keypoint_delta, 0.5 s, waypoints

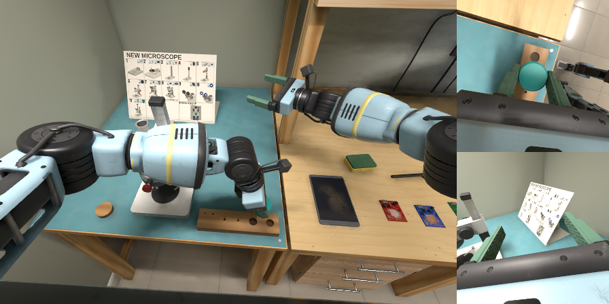R 99 349 598, -82 7 57, 55 -18 81, 102. L 96 526 290, 35 94 0, -4 1 -100, 45. Base. Head 3 47. Camera 648, 0 73 68, 100 0 0

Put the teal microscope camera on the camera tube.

R500500500 L363363548502501511502500494 B500500500
